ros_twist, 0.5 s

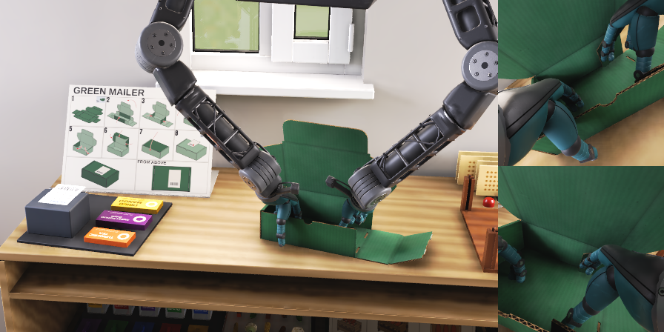R -19 -109 34, 7 34 -94, 100 -6 5, 93, tips 17 -7 124, 24 103 125, 6 98 125, -10 40 66. L -67 15 19, -4 -11 -99, -100 8 4, 73, tips 14 -2 124, 24 -91 126, 7 -90 125, -10 -40 66. Base. Camera -1631 -410 867, 88 30 -38, 32 -95 1

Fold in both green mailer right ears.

right_twist: {linear: {x: -0.029, y: -0.108, z: 0.159}, angular: {x: 0.00, y: 0.01, z: 0.05}}
right_gripper: {position: 0.087}
right_thumb: {thumb_x: 0.000, thumb_y: -0.024, thumb_z: -0.006}
right_index: {index_x: 0.000, index_y: 0.006, index_z: -0.003}
right_middle: {middle_x: 0.000, middle_y: 0.014, middle_z: 0.001}
right_ring: {ring_x: 0.000, ring_y: 0.000, ring_z: 0.004}
left_twist: {linear: {x: 0.000, y: 0.000, z: 0.000}, angular: {x: 0.00, y: 0.00, z: 0.00}}
left_gripper: {position: 0.080}
left_thumb: {thumb_x: 0.000, thumb_y: 0.000, thumb_z: 0.000}
left_index: {index_x: 0.000, index_y: 0.000, index_z: 0.000}
left_middle: {middle_x: 0.000, middle_y: 0.000, middle_z: 0.000}
left_ring: {ring_x: 0.000, ring_y: 0.000, ring_z: 0.000}
cmd_vel: {linear: {x: 0.000, y: 0.000}, angular: {z: 0.000}}
